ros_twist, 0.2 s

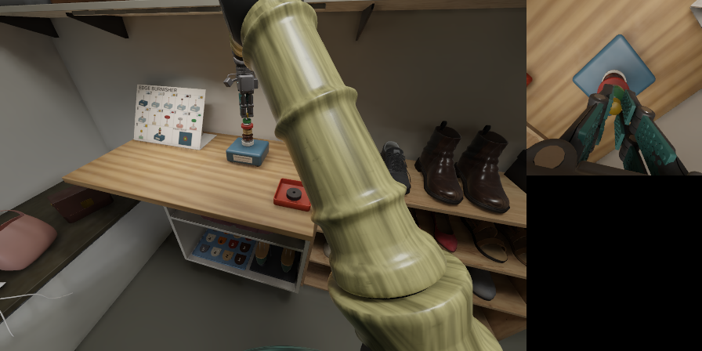R 911 -353 223, 0 -1 -100, 98 -20 0, 13. Head -27 36. Camera 129 -40 502, 72 -36 -59, -45 -89 0

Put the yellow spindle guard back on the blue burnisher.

twist: {linear: {x: 0.000, y: 0.000, z: -0.015}, angular: {x: 0.00, y: 0.00, z: 0.00}}
gripper: {position: 0.000}
head: {pan: 0.00, tilt: 0.00}
